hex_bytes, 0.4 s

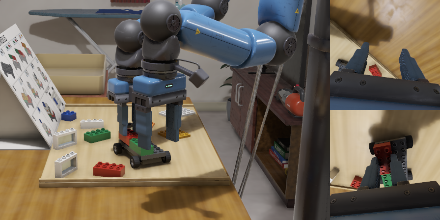R -75 404 1256, 0 100 0, 88 0 47, 24. L -4 338 998, 0 100 0, -73 0 -68, 62. Base. Camera 482, 1 27 96, 100 -2 0

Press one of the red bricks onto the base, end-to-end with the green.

8128168A07E88137FEDBD800800800800800800572800800800
